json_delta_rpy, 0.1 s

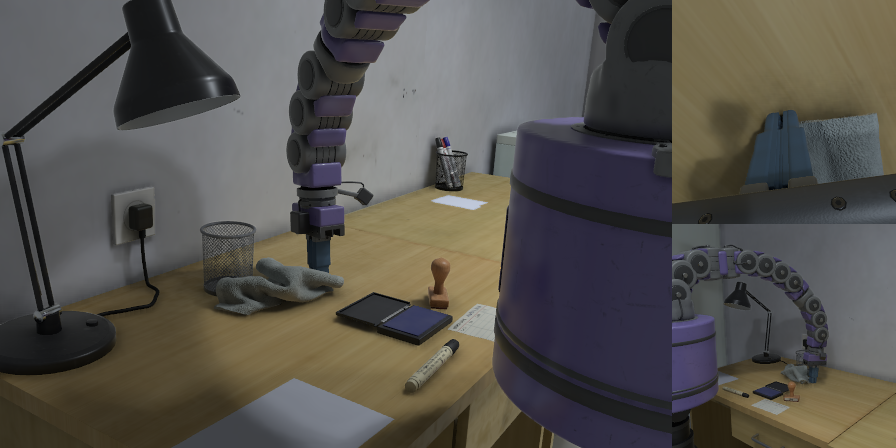R 581 -182 766, -10 4 -99, -92 37 11, 2. Camera -96 731 1172, 56 -79 -27, -81 -59 4

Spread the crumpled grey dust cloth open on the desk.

{"arm": {"position": {"x": -0.6, "y": 0.8, "z": 7.4}, "rotation": {"roll": -0.1, "pitch": -0.4, "yaw": -0.5}, "grip": 0.00}}
